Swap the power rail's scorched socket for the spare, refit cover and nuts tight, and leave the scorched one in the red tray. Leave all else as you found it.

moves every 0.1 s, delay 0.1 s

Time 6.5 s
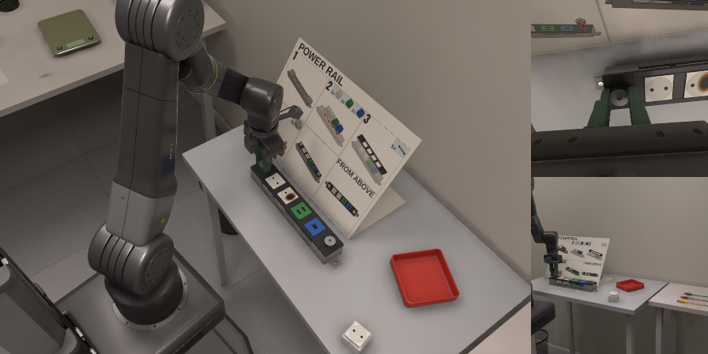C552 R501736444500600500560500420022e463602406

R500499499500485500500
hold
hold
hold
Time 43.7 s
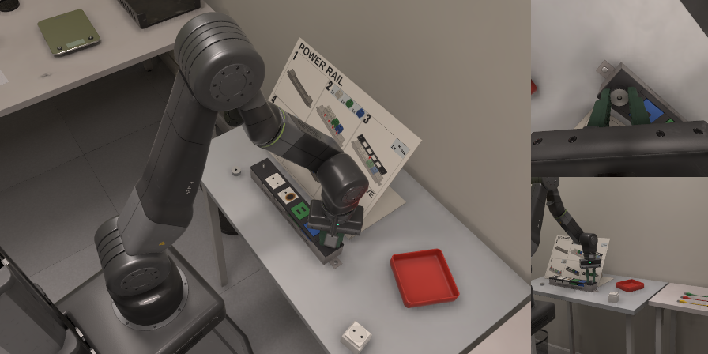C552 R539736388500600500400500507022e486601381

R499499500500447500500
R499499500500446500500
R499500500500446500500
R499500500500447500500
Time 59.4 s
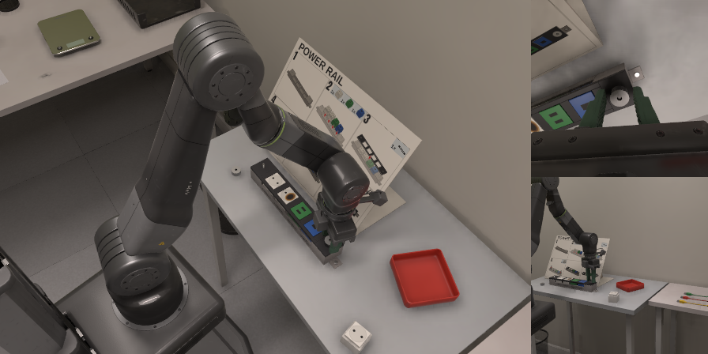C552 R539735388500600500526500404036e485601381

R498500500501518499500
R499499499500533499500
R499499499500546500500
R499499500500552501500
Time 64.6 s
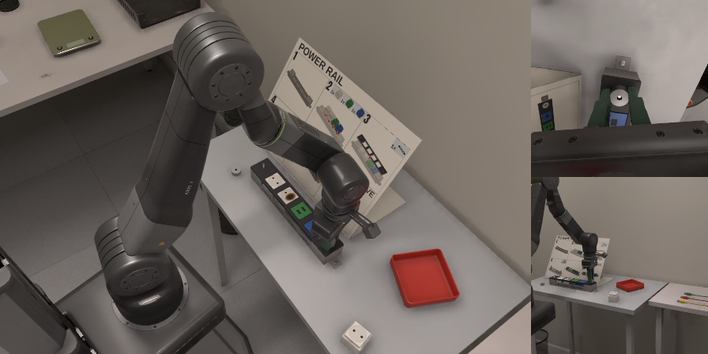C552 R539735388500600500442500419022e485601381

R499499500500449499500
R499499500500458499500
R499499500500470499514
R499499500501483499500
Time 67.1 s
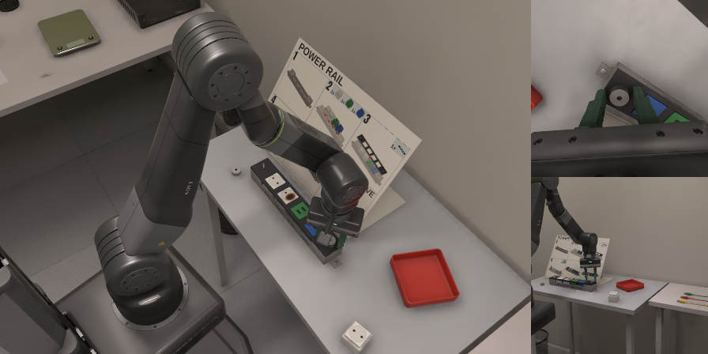C552 R539735388500600500408500540036e485601381

R500499500500553500500
R499500499500553500500
R499500499501553500500
R499499500501553500500
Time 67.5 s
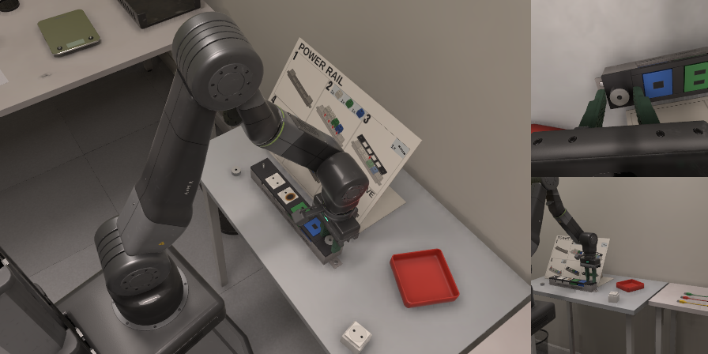C552 R539735388500600500463500593036e485601381

R499499500500553500500
R499499500500553500500
R499500500500553500500
R499500500500553500500
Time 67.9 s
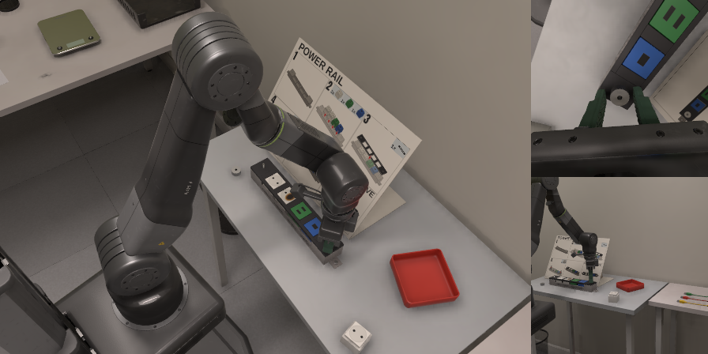C552 R539735388500600500549500587036e485601381

R499499500500551500500
R499499500501542500500
R499499500501530500464
R499500500500517500500
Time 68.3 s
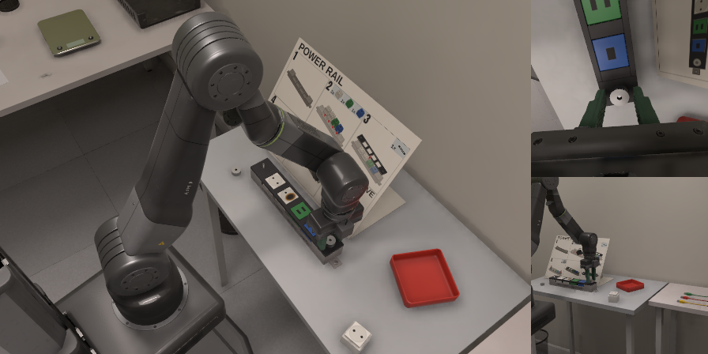C552 R539735388500600500591500542036e485601381

R500500500500507500500
R499499500500502500500
R499499499500499500500
R499497499500492499500
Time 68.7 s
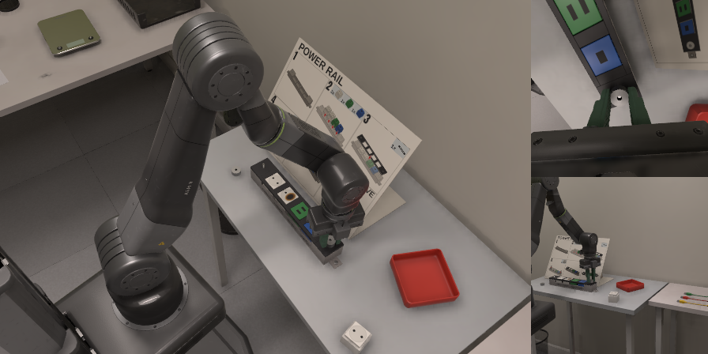C552 R539735388500600500597500526022e485601381

R499496499500483499500
R499496500500467500500
R499496500500452500500
R499496500500445499500
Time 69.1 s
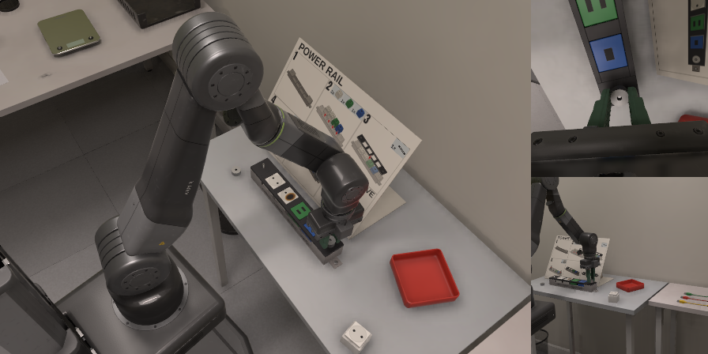C552 R539735388500600500586500551022e485601381

R499496500500444499500
R500496500500444499500
R500496500500444499500
R500496500500445499500
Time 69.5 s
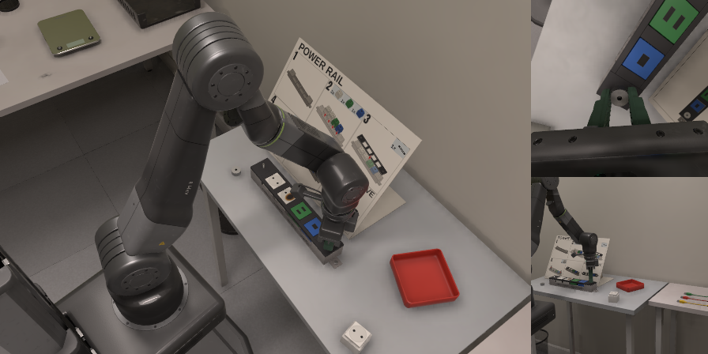C552 R539735388500600500520500598022e485601381

R500496500500445499500
R500496500500444499500
R499496500500444499500
R499496500500444499500
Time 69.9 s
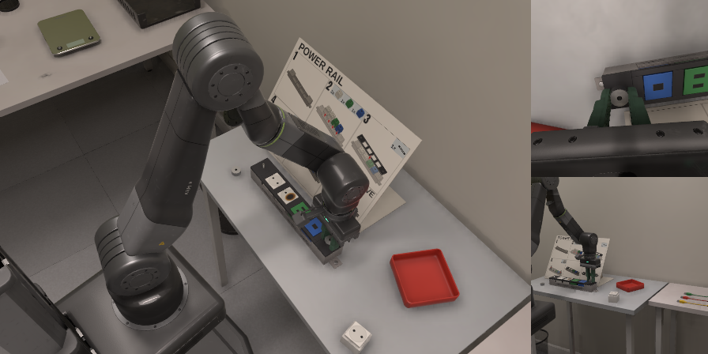C552 R539735388500600500442500581022e485601381

R499496500500444499500
R499496500500444499500
R499496500500444499500
R499496500500444499500
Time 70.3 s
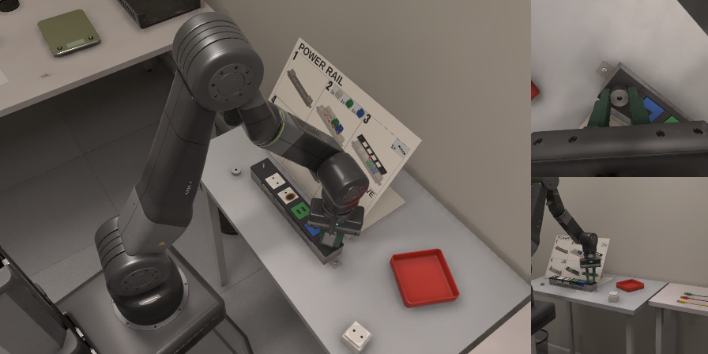C552 R539735388500600500401500511022e485601381

R499496500500445499500
R499496500501445499500
R499496500501444500500
R499496500500444500500
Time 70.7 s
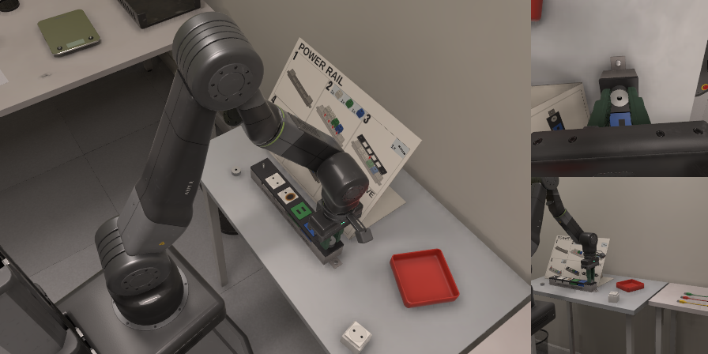C552 R539735388500600500425500434022e485601381

R499496500500446499500
R499496500500456499500
R499499499500468500500
R499500500500483501500
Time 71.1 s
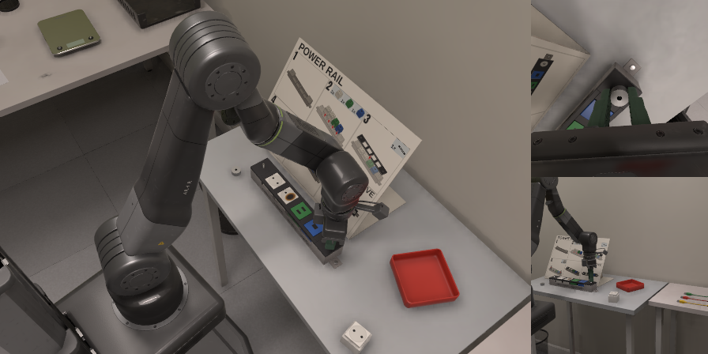C552 R539734388501600500491500400022e484601381

R499500500500494500500
hold
hold
R499492500500509500500
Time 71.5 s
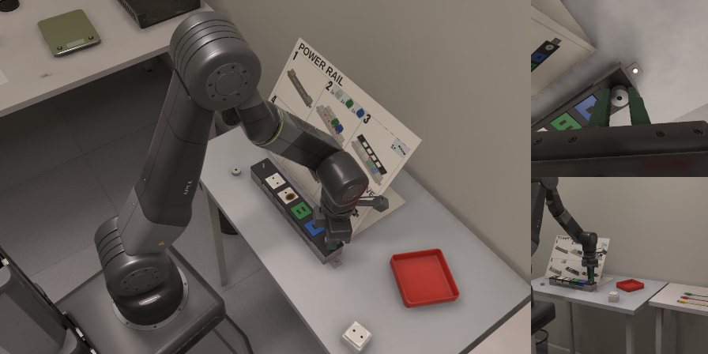C552 R539734388501600500507500400022e484601381

R499486498500519500500
R497484489500529500500
R496488479500538500500
R494494470500544500500
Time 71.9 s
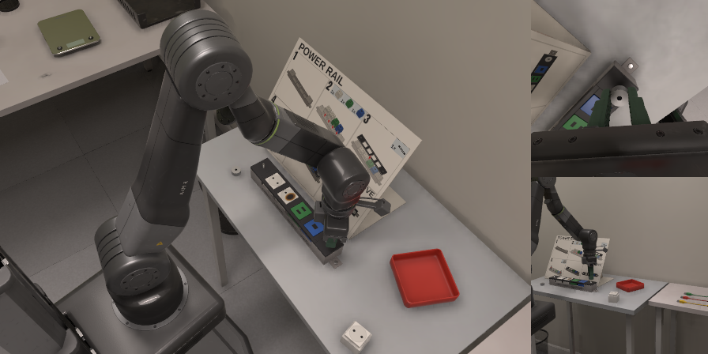C552 R539730386501600500481500402022e481599378

R494500466500546500500
R495508470500546500500
R496517477500546501500
R498526487500545500500
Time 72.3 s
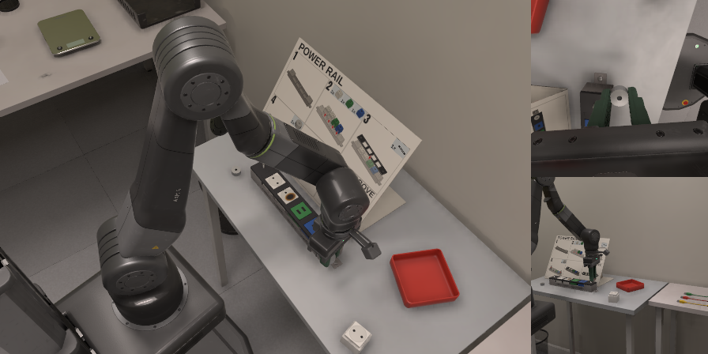C552 R537730373501600500424501435022e480598373

R499531494500543500500
R499528499500536500500
R499522500500526500500
R499516500500514500500
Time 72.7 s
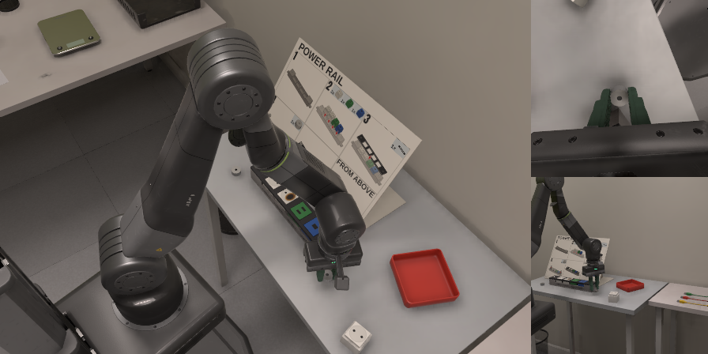C552 R536742369500600500400500492022e491603374

R499511500500505500520
R499506500
hold
hold
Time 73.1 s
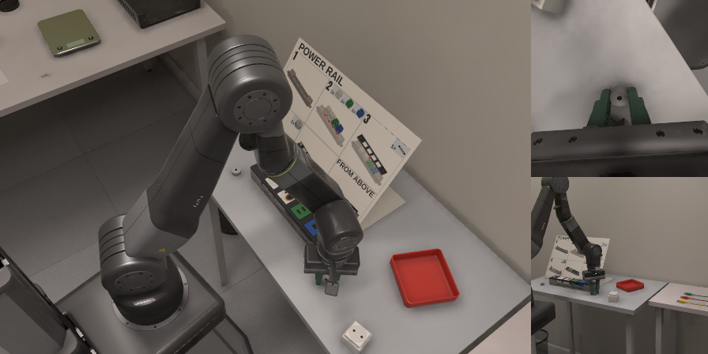C552 R536748369500600500400500504032e496606375

hold
hold
R499490500
R499478501
R498465501500501500500
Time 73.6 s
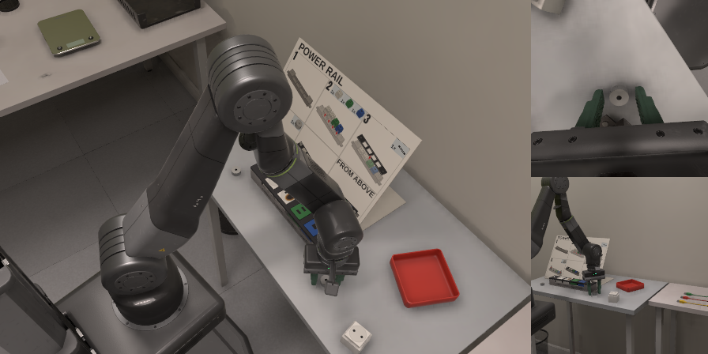C552 R536746369500600500400500504042e494605375

R497457504500505500503
R494458513502520502500
R491466523504535504507
R490480529504543505500
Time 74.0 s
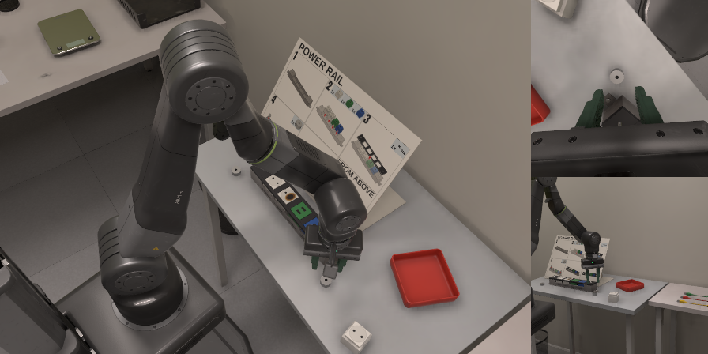C552 R535730372499600502402499517045e480597372

R489491531504546506504
R488497531503547508500
R488499531503547509503
R488500531503546510500
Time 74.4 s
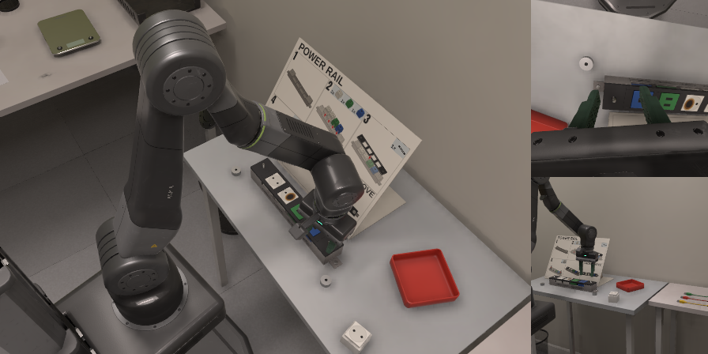C552 R531724384494599509434489574053e474595373

R489500531502546510504
R489499531501546511500
R488499531500546512504
R488500531500546514500
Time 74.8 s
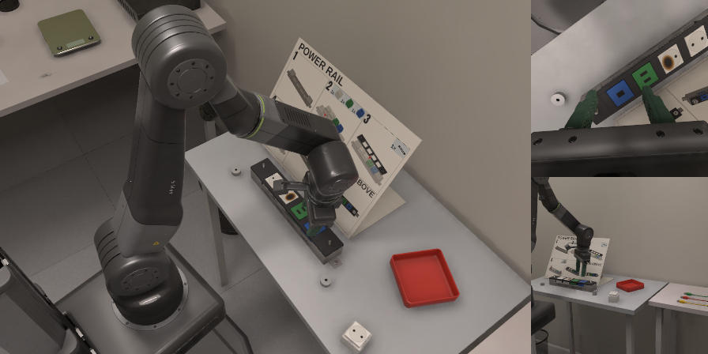C552 R526724398489598517499482598060e474596377

R488501531499546515503
R489504530498545515500
R489510528498542515500
R492521519499529510500
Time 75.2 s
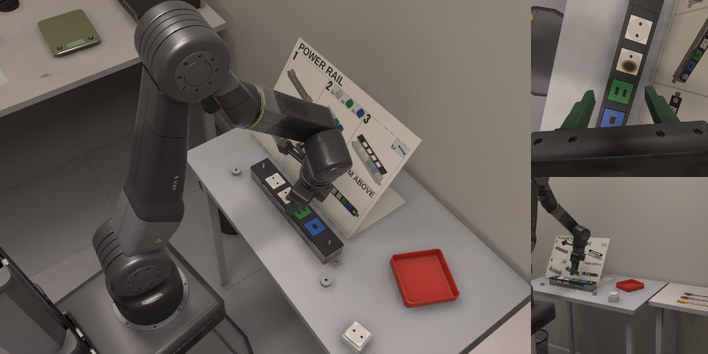C552 R521725411483595525564492576067e475597381

R496529509500514505500
R499525502
R500517500500501500460
R499508499500500499460
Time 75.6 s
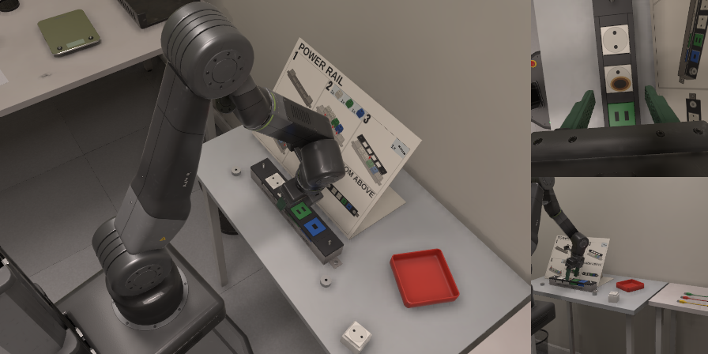C552 R519736417480594529583500556067e482601387

R499502499500500500460
R499499499500499500460
R499499500500499500490
R499499500500500500490
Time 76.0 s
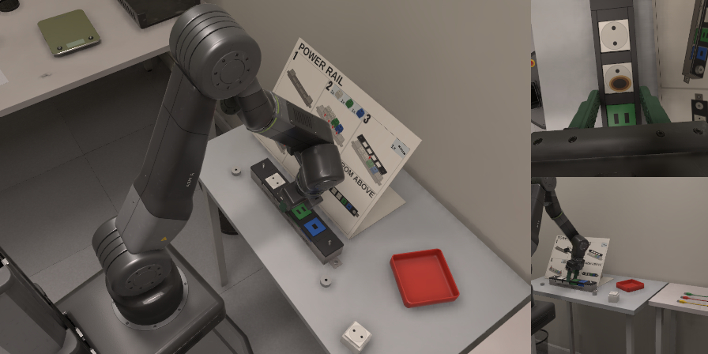C552 R519738417481594529583500556053e484602388

R499499499500500500490
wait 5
R499492500
R499484500
R499478500
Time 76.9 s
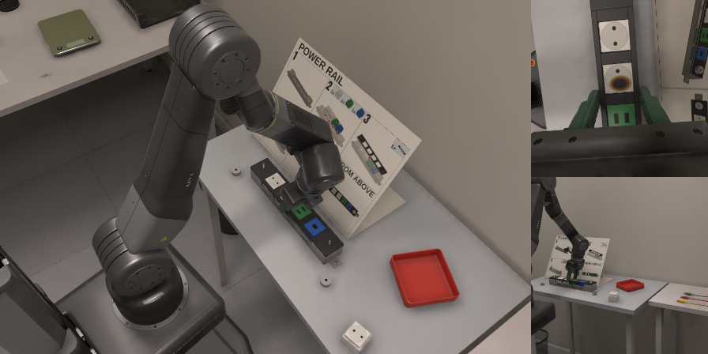C552 R519737417480594529583500556053e483602387

R497476498
R485480490
R471488480
R464500475
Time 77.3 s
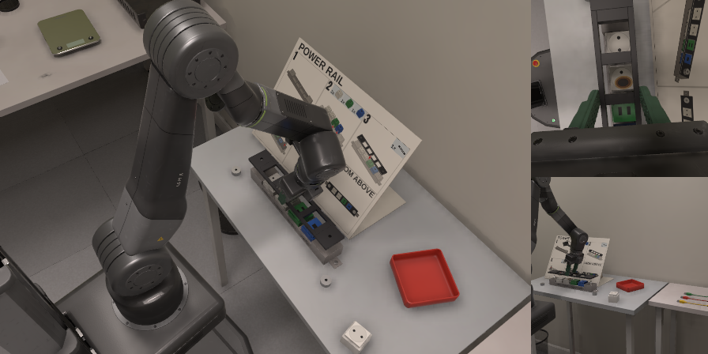C552 R517728415481594529583500556053e475597382

R464513476
R476528484
R489538492500500500500
R497536498
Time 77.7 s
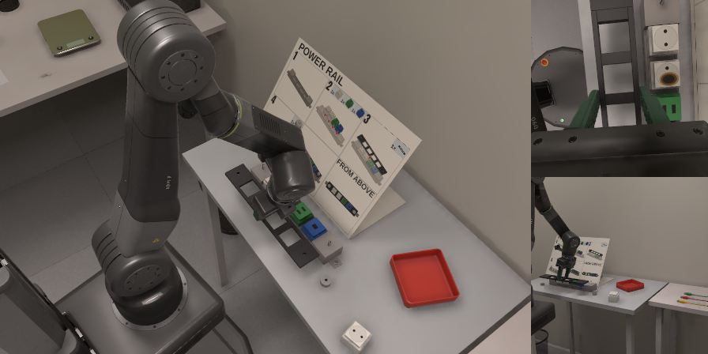C552 R503733406481594529583500556053e471595379

R499527499
R499518500
R499512500500500500513
hold
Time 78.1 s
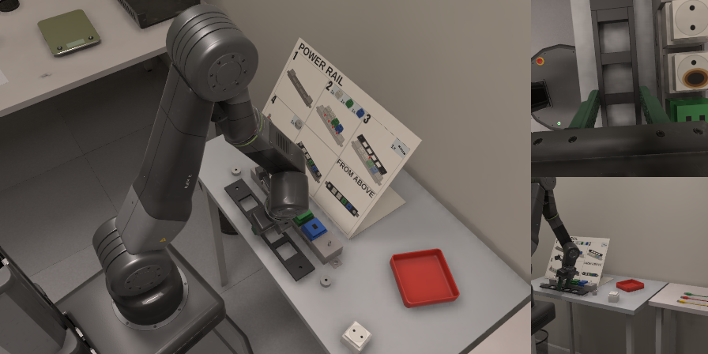C552 R502746405481594529583500556053e484602386

R500501500
hold
hold
hold
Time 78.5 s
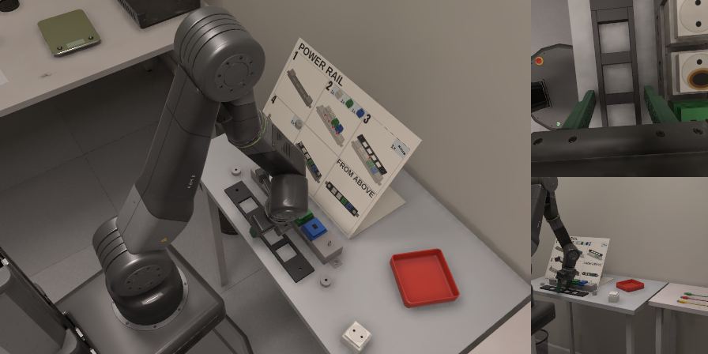C552 R502747405480594529583500556066e485603387

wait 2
R499490499
R499480499
R499467500
R502460503500500500497
